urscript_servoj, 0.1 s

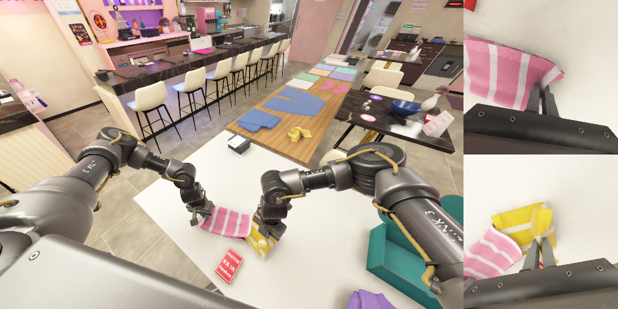R joints 82 1 -117 106 -69 -12 44, 371 -58 90, -4 -7 -100, -49 -87 9, 8. L joints 73 36 -121 106 -44 -20 -26, 401 223 17, 1 -16 -99, -2 99 -16, 7. Torso joints 836. Base. Head 15 45. Camera 129 22 754, 68 18 -71, 26 -97 0
servoj([1.4275, 0.0230, -2.0450, 1.8494, -1.2062, -0.2047, 0.7597]) # right
rq_move(237) # right
servoj([1.2790, 0.6258, -2.1168, 1.8572, -0.7676, -0.3569, -0.4468]) # left
rq_move(239) # left
set_torso([0.836])
set_base([0.000, 0.000, 0.0000])
set_head([0.2641, 0.7852])

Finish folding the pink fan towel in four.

servoj([1.4105, -0.0813, -2.0620, 1.6607, -1.2398, -0.0870, 0.6951]) # right
rq_move(243) # right
servoj([1.2784, 0.6241, -2.1173, 1.8544, -0.7693, -0.3564, -0.4457]) # left
rq_move(245) # left
set_base([0.000, 0.000, -0.0001])
